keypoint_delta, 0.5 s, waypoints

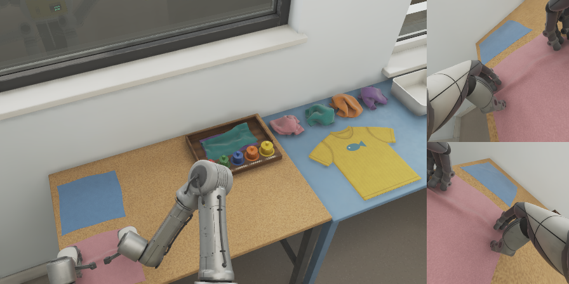R -330 1322 697, 0 100 -1, -38 1 93, 34, tips 15 30 133, 24 75 135, 6 86 135, -11 77 132. L -499 1322 629, 0 100 0, 38 0 -93, 38, tips 15 -27 134, 25 -85 136, 6 -75 135, -11 -76 132. Base. Camera 1338, -1 73 68, 100 2 0

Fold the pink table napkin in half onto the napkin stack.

R500501501498501505503501491t500502501i500496500m500492500r500495500 L500504500493499515507499482t501491499i499514499m500505500r500505500 B500500500
